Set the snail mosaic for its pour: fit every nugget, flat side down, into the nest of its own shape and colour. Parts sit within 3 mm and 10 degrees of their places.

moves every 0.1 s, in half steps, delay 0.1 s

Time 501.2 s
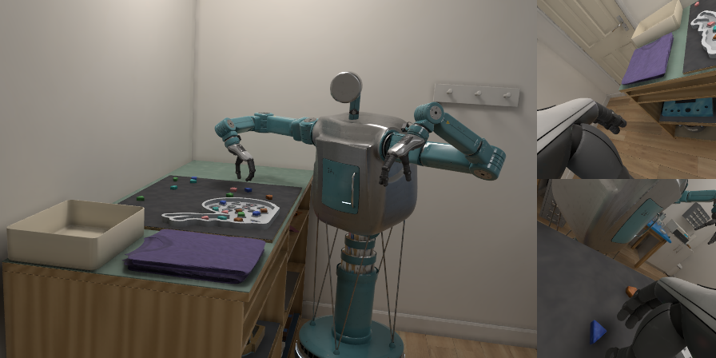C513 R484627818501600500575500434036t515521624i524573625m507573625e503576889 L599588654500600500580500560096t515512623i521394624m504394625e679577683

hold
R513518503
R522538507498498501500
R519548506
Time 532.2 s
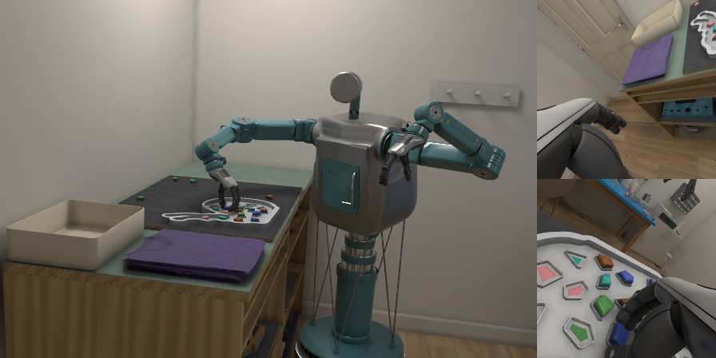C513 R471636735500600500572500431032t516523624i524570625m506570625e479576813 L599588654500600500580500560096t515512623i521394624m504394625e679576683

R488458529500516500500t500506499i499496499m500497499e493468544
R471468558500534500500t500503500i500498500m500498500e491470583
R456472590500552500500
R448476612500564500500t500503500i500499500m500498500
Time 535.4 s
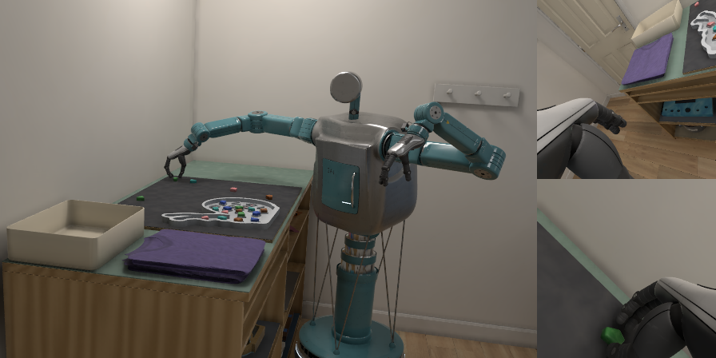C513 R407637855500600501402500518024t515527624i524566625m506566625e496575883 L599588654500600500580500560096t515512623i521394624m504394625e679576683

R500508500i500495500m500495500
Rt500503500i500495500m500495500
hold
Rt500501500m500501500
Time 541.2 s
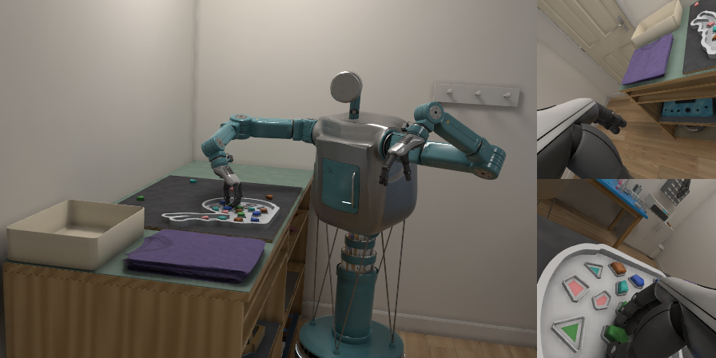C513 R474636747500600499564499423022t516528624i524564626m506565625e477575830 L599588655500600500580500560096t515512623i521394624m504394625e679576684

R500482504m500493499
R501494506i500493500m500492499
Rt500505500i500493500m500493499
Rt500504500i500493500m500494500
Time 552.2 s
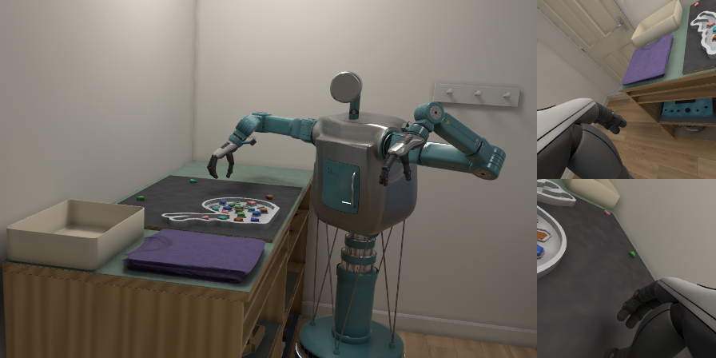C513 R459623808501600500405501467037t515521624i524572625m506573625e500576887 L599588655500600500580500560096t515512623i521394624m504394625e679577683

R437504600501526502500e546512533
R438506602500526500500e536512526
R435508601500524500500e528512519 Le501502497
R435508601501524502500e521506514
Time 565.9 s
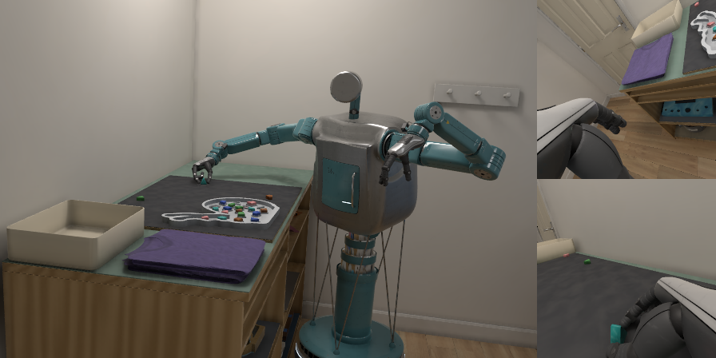C513 R439639846520564426403500474014t516526624i516566625m506544569e520590899 L599588654500600500580500560096t515512623i521394624m504394625e679577683

hold
R499498503
R497482513
R495466525t500501500m500500501
R494464555t500502500m500500502
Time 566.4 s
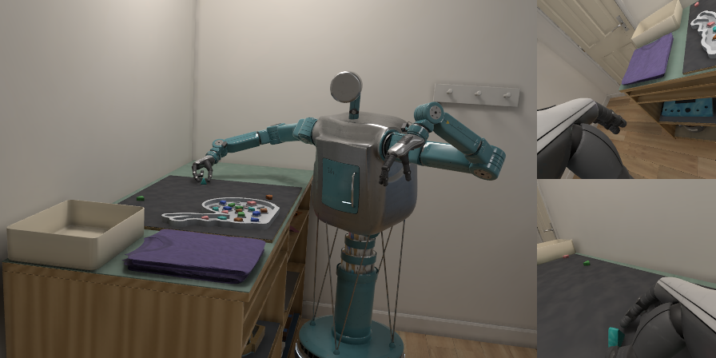C513 R438637848520564426403500474018t515523624i516567625m506544569e520590900 L599588654500600500580500560096t515512623i521394624m504394625e679577683

R496474576m500499503
R497486555t500502500m500499503
R499496521i500501500m500500502
Rm500500502
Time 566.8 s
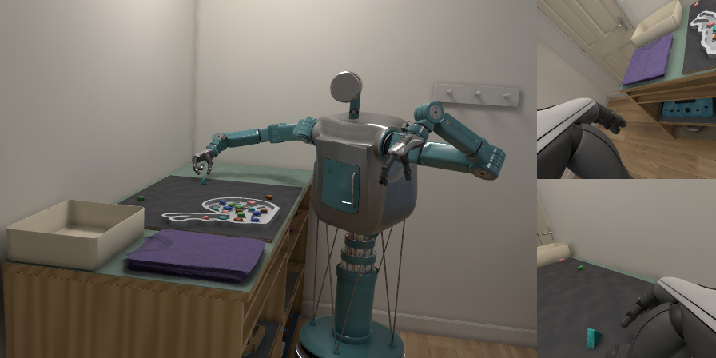C513 R437632859520564426403500474015t515525624i516568626m506543572e521589900 L599588655500600500580500560096t515512623i521394624m504394625e679577683

hold
R500498500m500500502
R499482498
R500466496504500500500t500499500
R503472487525500505500
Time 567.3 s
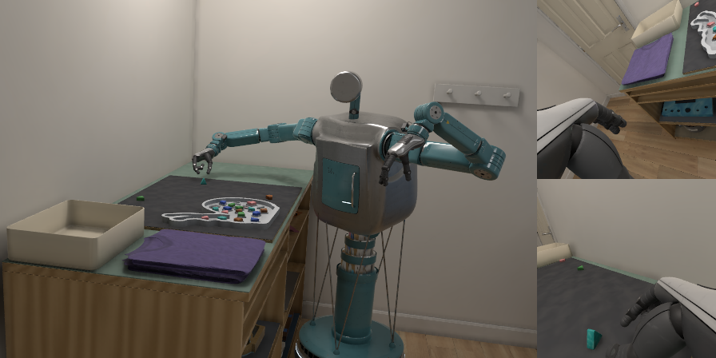C513 R437630859520564426403500474015t515525624i516569626m506543574e521589900 L599588654500600500580500560096t515512623i521394624m504394625e679577683

R503486476546500510500
R504490469556498514500
R506492468559498515500
R506494468557500515500
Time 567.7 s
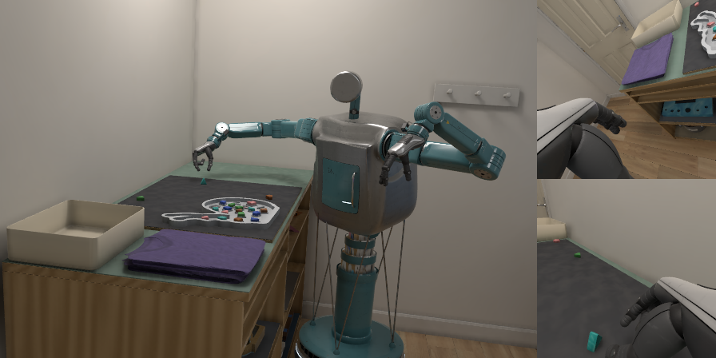C513 R438627856515584447404501474016t515525624i516569626m506543574e524583902 L599588654500600500580500560096t515512623i521394624m504394625e679577683

R505496466557500515500e489480497
R505496466559498515500e478488491
R503498467559498515500e462490483
R504498469559500515500
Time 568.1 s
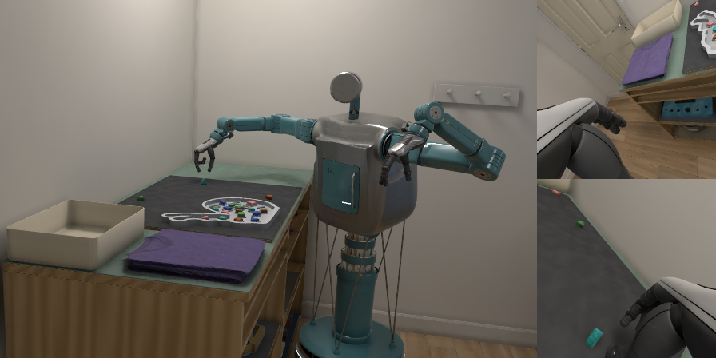C513 R439627850504599488404501473016t515524624i516569626m506543574e522578901 L599588654500600500580500560096t515512623i521394624m504394625e679577683

R504500469559500515500
R504500469559500515500
R504502469556500514500
R503502467556500514500
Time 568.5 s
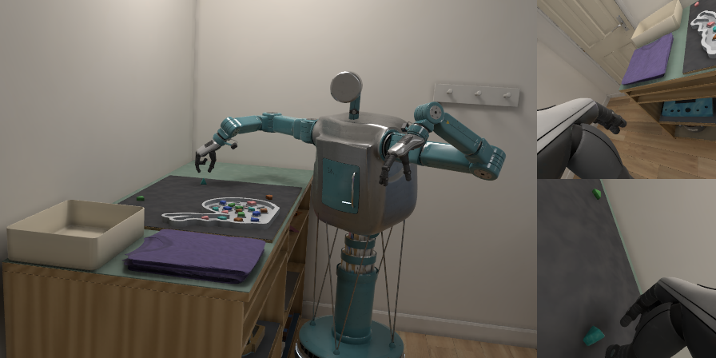C513 R440626845493595531404501473016t515524624i516569626m506543574e510576895 L599588654500600500580500560096t515512623i521394624m504394625e679577683

R504502469554500513500
R503502480536500509500
hold
hold
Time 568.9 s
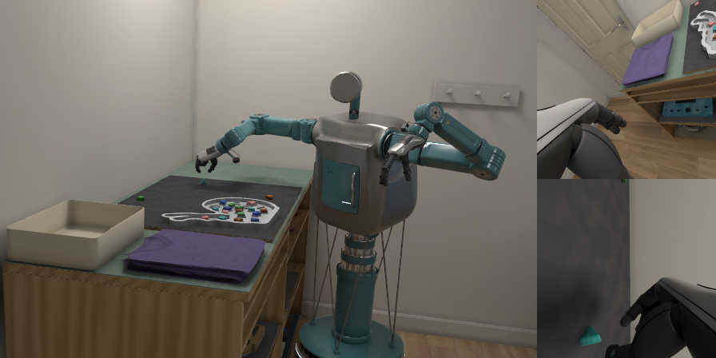C513 R440626840484577562403501474016t515524624i516569626m506543574e498578884 L599588654500600500580500560096t515512623i521394624m504394625e679577683

hold
hold
hold
R497530513
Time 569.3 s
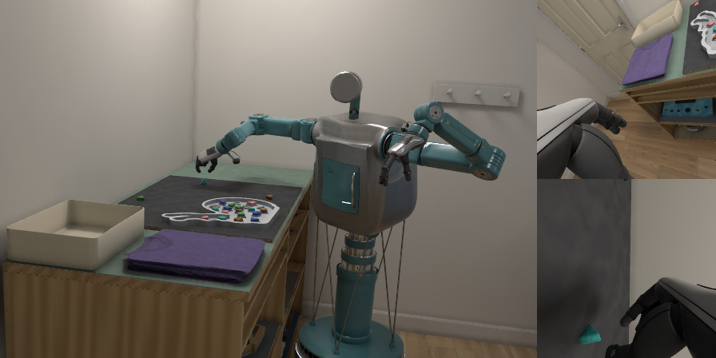C513 R440626840484576563403501474016t515524624i516569626m506543574e497578884 L599588654500600500580500560096t515512623i521394624m504394625e679577683

R495560521
R497560515
R500542504
R500524500
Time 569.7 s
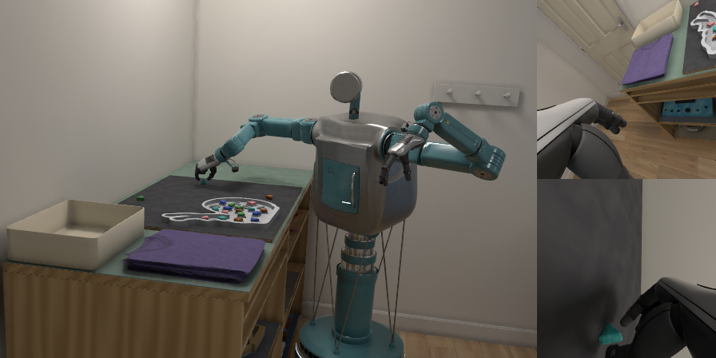C513 R440636843484576563403502474016t515524624i516569626m506543574e498579885 L599588655500600500580500560096t515512623i521394624m504394625e679577683

R500514500
R500508500
hold
hold
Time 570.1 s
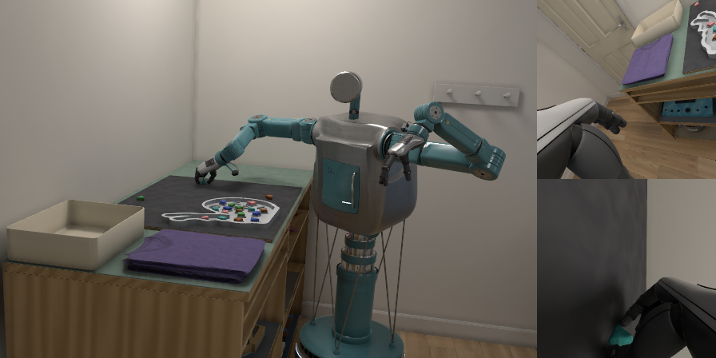C513 R440639843484576563403501474016t515524624i516569626m506543574e498580884 L599588654500600500580500560096t515512623i521394624m504394625e679577683

Rt500503500i499497500
Rt500505500i500495500
Rt500505500i500494500
Rt500505500i500494500
Rt500504500
Rt500502499i500497499
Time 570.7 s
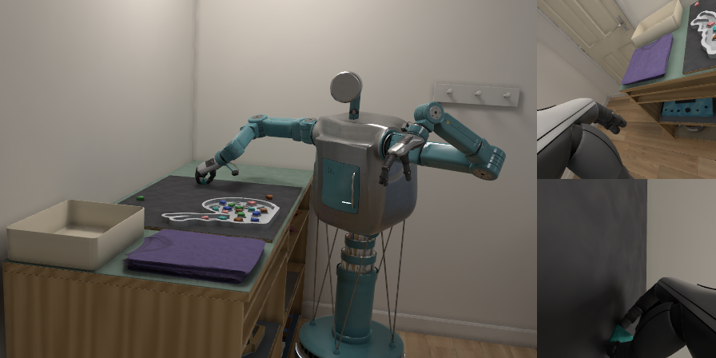C513 R440639843484576563403501474009t515529624i515564626m506543574e498580884 L599588654500600500580500560096t515512623i521394624m504394625e679577683

Rt500503499i501496498m500500497
Rt500505499i501494499
Rm500500497
Rm500500497
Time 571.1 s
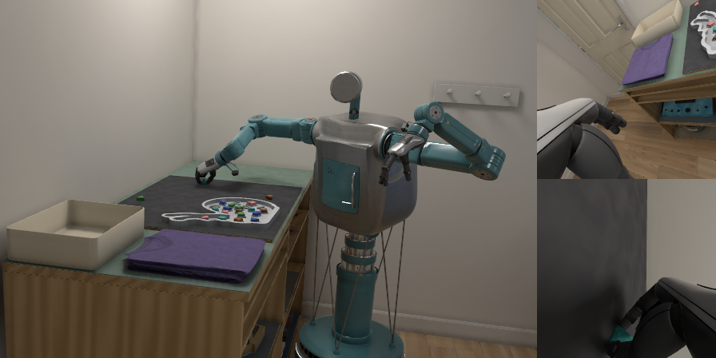C513 R440639843484576563403501474008t515529624i516562625m506543572e498580884 L599588654500600500580500560096t515512623i521394624m504394625e679577683

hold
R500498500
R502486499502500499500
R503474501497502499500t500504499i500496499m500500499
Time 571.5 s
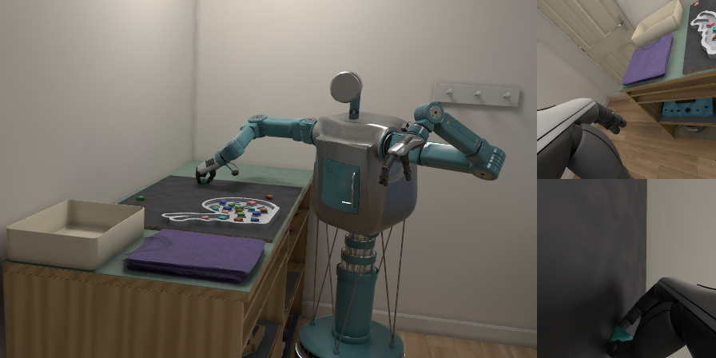C513 R440639843484576563403501474008t515530625i515562626m507543570e498580884 L599588654500600500580500560096t515512623i521394624m504394625e679577683

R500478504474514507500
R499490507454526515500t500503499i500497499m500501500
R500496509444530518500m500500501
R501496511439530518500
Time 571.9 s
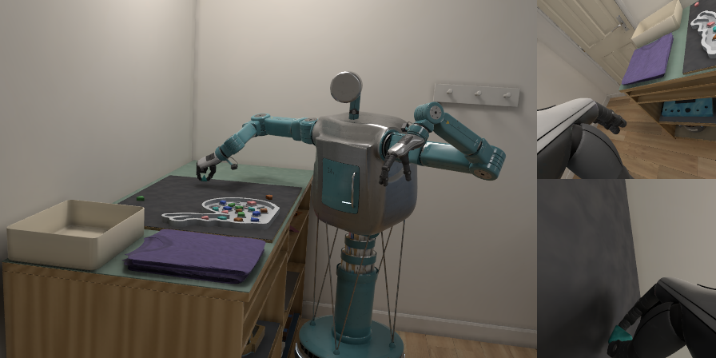C513 R440635843486586550401493484008t515529625i515562626m507544569e501578888 L599588654500600500580500560096t515512623i521394624m504394625e679577683

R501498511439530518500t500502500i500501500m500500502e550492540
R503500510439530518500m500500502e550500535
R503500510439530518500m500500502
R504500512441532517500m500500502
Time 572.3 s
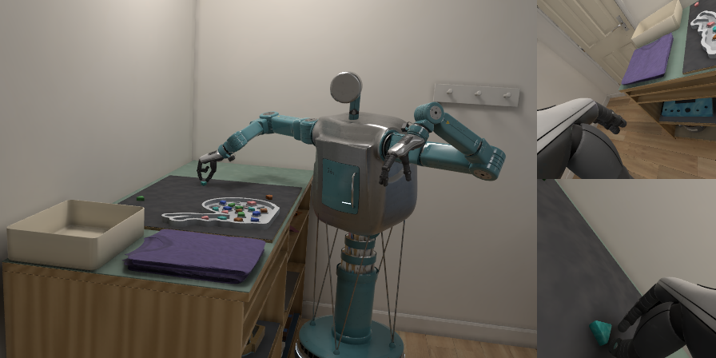C513 R440635844482598511403480513004t515533624i516560625m507544571e512577896 L599588654500600500580500560096t515512623i521394624m504394625e679577683

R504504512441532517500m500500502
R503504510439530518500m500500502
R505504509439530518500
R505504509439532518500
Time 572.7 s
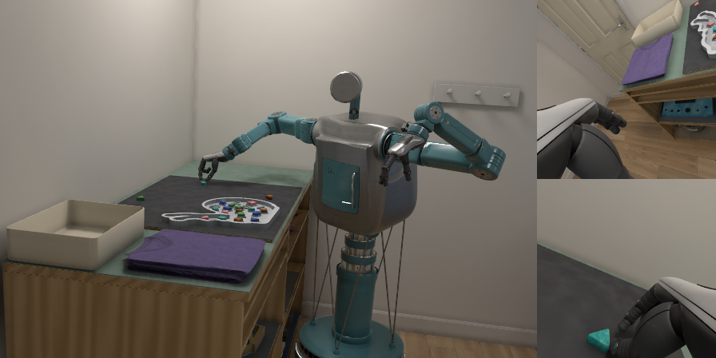C513 R440635844468591473412482544004t515533624i516561626m507543573e522577902 L599588654500600500580500560096t515512623i521394624m504394625e679577683

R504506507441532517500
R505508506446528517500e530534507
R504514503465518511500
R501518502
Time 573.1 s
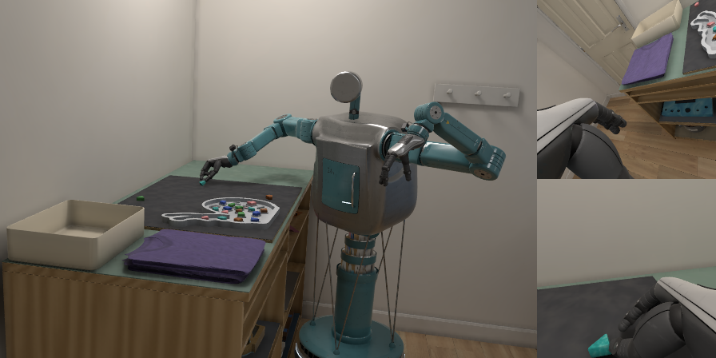C513 R440636845450569447426497567004t515533624i516561626m507543574e529581904 L599588654500600500580500560096t515512623i521394624m504394625e679577683

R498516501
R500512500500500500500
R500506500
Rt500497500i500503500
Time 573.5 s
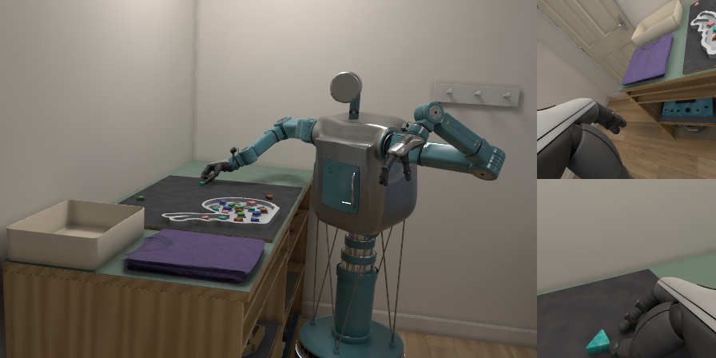C513 R440639845447564445428500569004t515533624i516561626m507543574e529583904 L599588654500600500580500560096t515512623i521394624m504394625e679577683

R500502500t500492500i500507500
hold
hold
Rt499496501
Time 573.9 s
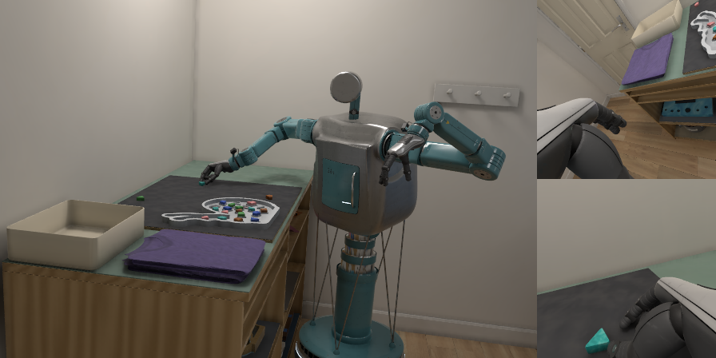C513 R440639845447564445428500569012t516528624i516566625m507544574e529583904 L599588654500600500580500560096t515512623i521394624m504394625e679577683

hold
R501498502t499497501
R508482507t499497500
R520466517
R544464534t500501500
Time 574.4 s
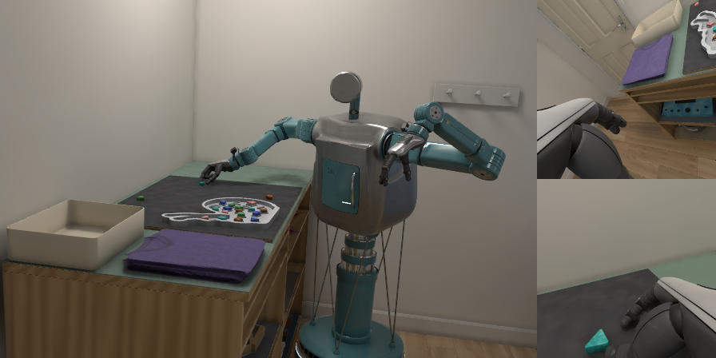C513 R441638846447565445428500569017t515524625i516568626m507544574e531583905 L599588654500600500580500560096t515512623i521394624m504394625e679577683

R563474544t500502500
R547486530
R517496511
hold
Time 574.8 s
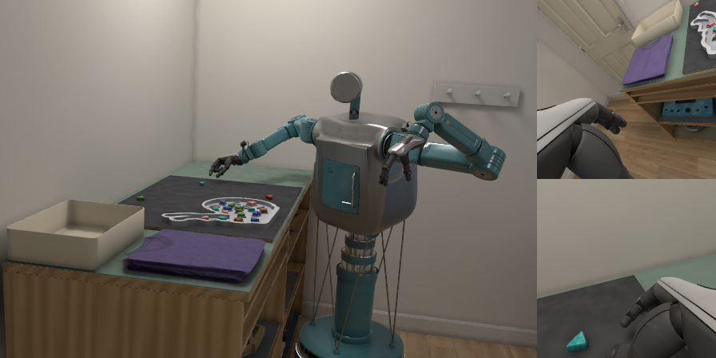C513 R451632853447565445428500570016t515525625i516568626m507544574e546580908 L599588655500600500580500560096t515512623i521394624m504394625e679577683

hold
R500480500
R499464498504498498500t500499500i499501500
R490470489525490492500
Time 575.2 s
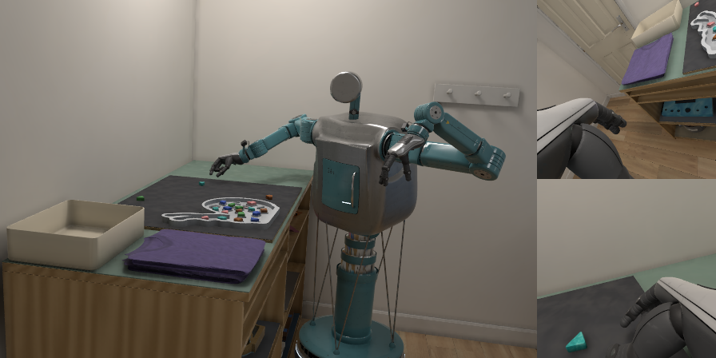C513 R451630853447564445428500569015t515525625i516568626m507544574e547579908 L599588655500600500580500560096t515512623i521394624m504394625e679577683

R482484478545480483500
R477494469556474478500i500501500
R477496469559474479500
R479494468559474479500
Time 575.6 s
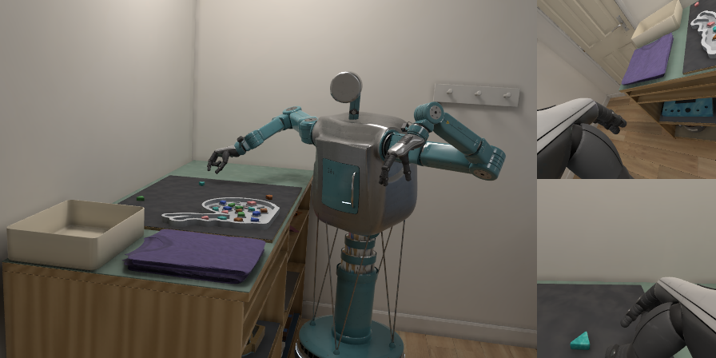C513 R449627850461583460419489558017t515524625i515569626m507544574e536570906 L599588654500600500580500560096t515512623i521394624m504394625e679577683

R479496468559474479500
R479498468559474479500
R479498468557474480500
R479498468557474480500
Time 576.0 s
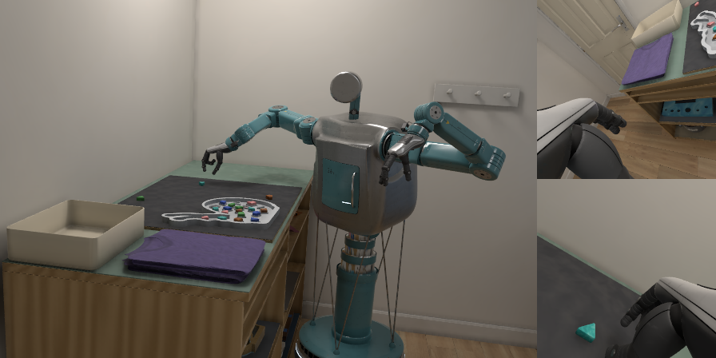C513 R445626844479598495408482534017t515524625i515569626m507544574e517570899 L599588654500600500580500560096t515512623i521394624m504394625e679577683

R480500470559474479500
R481500467560472481500
R481500467560472481500
R482502469559474479500e437534429
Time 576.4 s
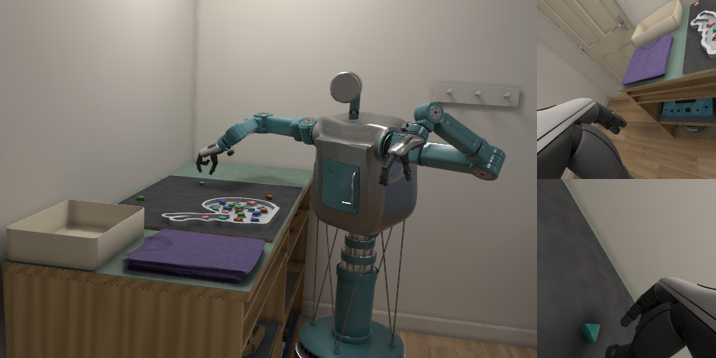C513 R441626839490593535401487507017t515524625i515569626m507544574e501578888 L599588654500600500580500560096t515512623i521394624m504394625e679577683

R484502472555476481500e448526434
R491502482535484489500e469514457
Re489500488
hold
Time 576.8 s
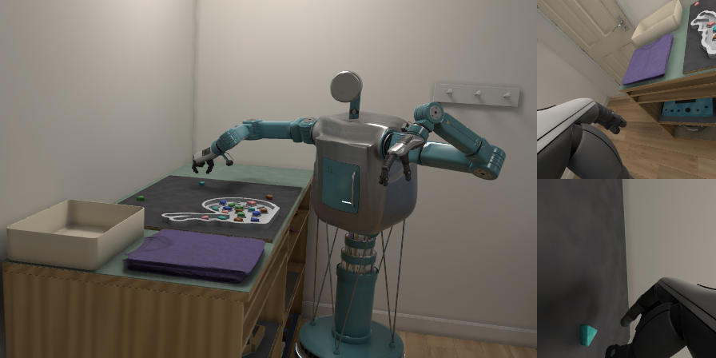C513 R438626834492576565401500488017t515524625i515569626m507544574e490584875 L599588654500600500580500560096t515512623i521394624m504394625e679577683

hold
R499532512497498499500
R499560521495496498500
R499558516495496498500
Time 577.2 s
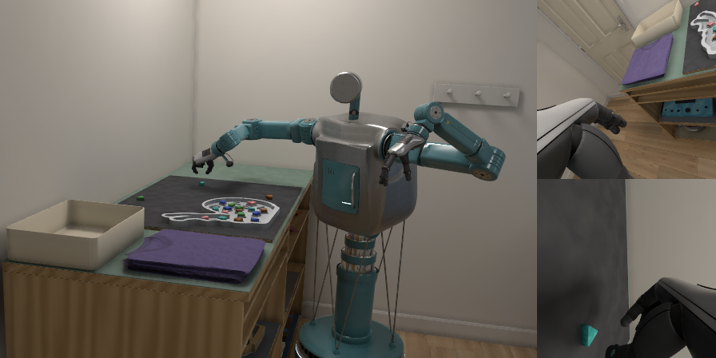C513 R438628835492576565401500487017t515524625i515569626m507544574e491583876 L599588654500600500580500560096t515512623i521394624m504394625e679577683

R500542504
R500526500
R500516500
hold
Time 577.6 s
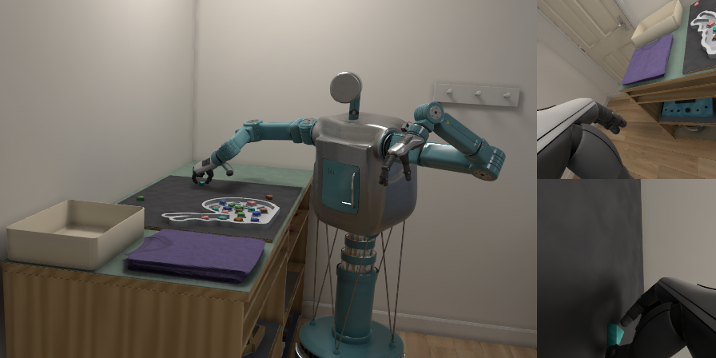C513 R438638837491577563401501486017t515524625i515569626m507544574e492585877 L599588654500600500580500560096t515512623i521394624m504394625e679577683

hold
hold
Rt500506500i500494500
hold
Rt500506500i500494500
